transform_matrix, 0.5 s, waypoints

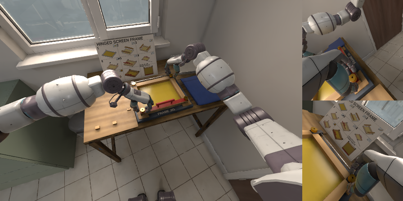R 816 -250 81, -1 -2 -100, 83 55 -1, 35, tips 21 30 153, 34 86 154, 9 85 154. L 538 -5 79, -1 0 -100, -3 100 0, 35, tips 21 -30 153, 34 -86 155, 9 -85 154. Base. Head -8 54. Camera 184 -10 642, 59 -8 -80, -13 -99 0
right matrix: -0.554 0.832 -0.007 0.816 0.832 0.554 -0.016 -0.250 -0.010 -0.014 -1.000 0.081; gripper: 0.035; thumb: 0.021 0.030 0.153; index: 0.034 0.086 0.154; middle: 0.009 0.085 0.154
left matrix: -1.000 -0.026 -0.006 0.538 -0.026 1.000 -0.001 -0.005 0.006 -0.001 -1.000 0.079; gripper: 0.035; thumb: 0.021 -0.030 0.153; index: 0.034 -0.086 0.155; middle: 0.009 -0.085 0.154
base: 0.000 0.000 0.000
head: -0.134 0.935

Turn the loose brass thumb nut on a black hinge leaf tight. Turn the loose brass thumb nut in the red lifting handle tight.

right matrix: -0.994 0.111 -0.004 0.818 0.111 0.994 -0.010 -0.251 0.003 -0.010 -1.000 0.081
left matrix: -0.670 -0.743 0.003 0.537 -0.743 0.670 -0.002 -0.006 -0.001 -0.003 -1.000 0.079; index: 0.034 -0.085 0.154
head: -0.133 0.935
